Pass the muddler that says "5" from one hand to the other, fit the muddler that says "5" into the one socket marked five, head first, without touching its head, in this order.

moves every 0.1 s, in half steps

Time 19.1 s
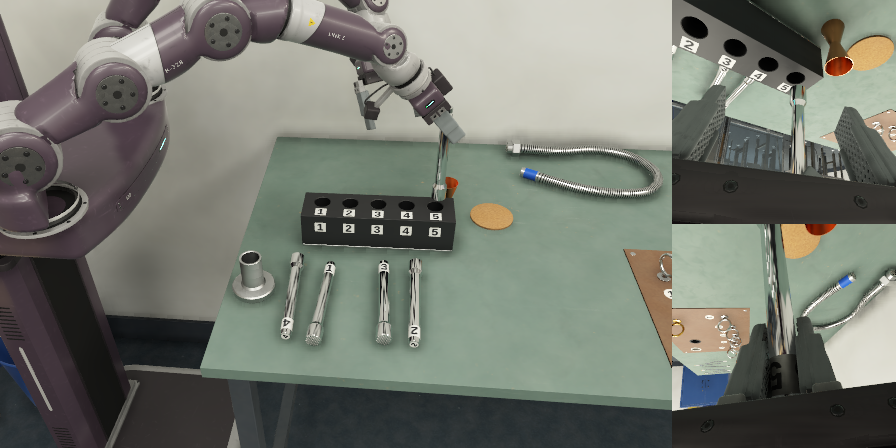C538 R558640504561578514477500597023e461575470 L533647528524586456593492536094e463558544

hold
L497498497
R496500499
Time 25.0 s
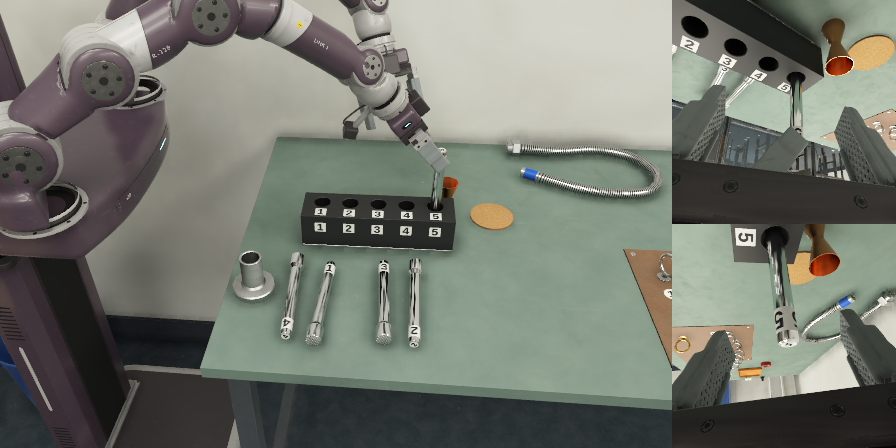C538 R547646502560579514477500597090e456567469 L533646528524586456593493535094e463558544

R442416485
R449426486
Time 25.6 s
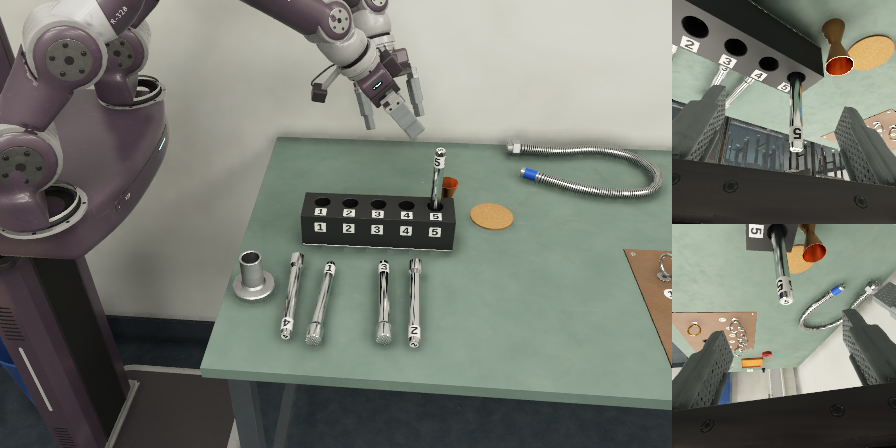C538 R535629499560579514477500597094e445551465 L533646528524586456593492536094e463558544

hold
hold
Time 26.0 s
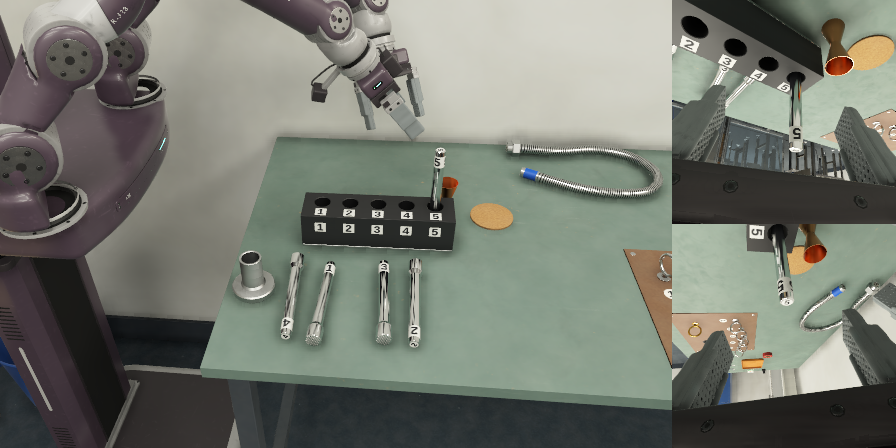C538 R535629499559579514477500597094e445551465 L533646528524586456593492536094e463558544

hold
hold
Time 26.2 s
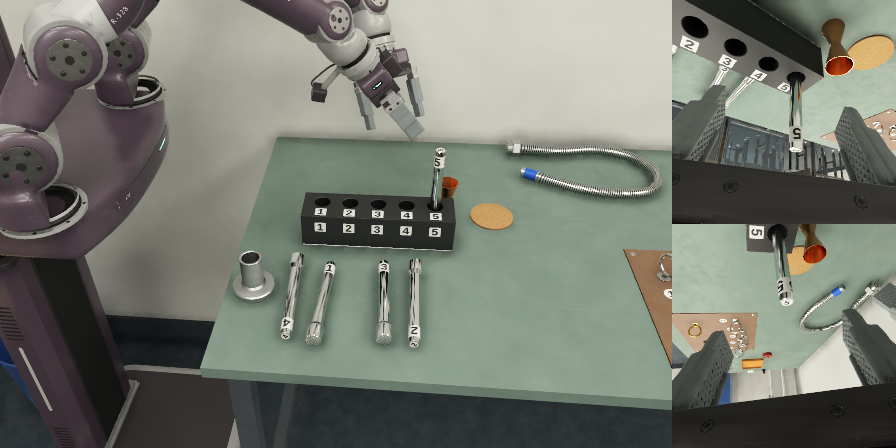C538 R535629499559579514477500597094e445551465 L533646528524586456593492536094e463558544

hold
hold
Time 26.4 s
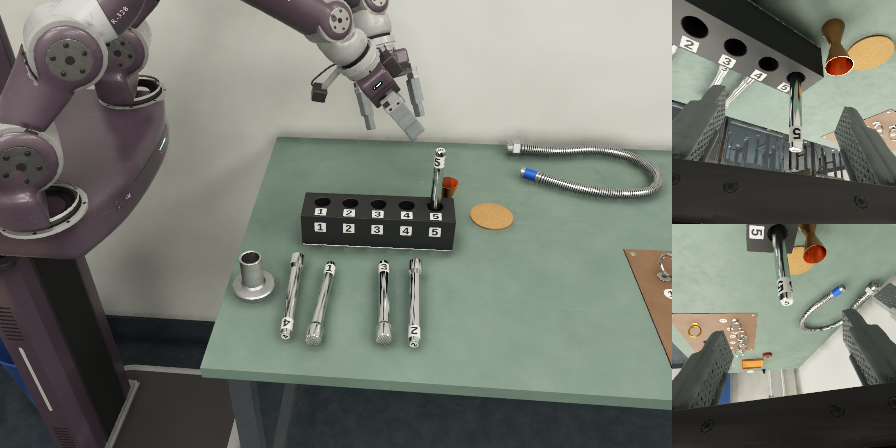C538 R535629499559579514477500597094e445551465 L533647528524586456593492536094e463558544

hold
hold
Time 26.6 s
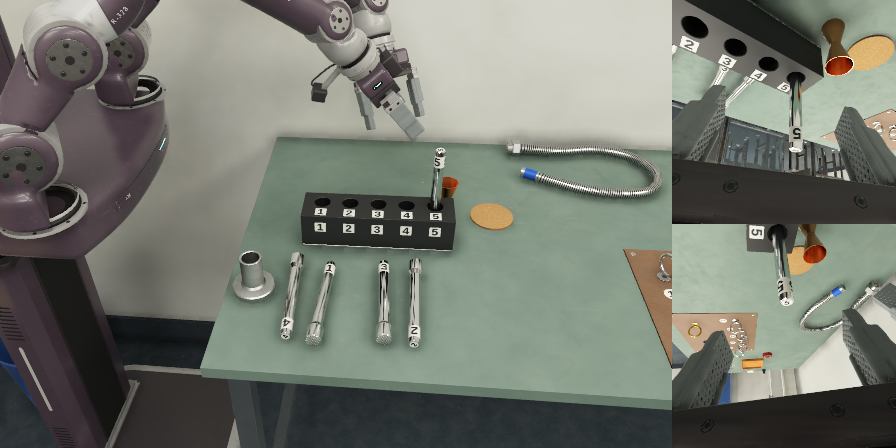C538 R535629499559579514477500597094e445551465 L533647528524586456593492536094e463558544

done
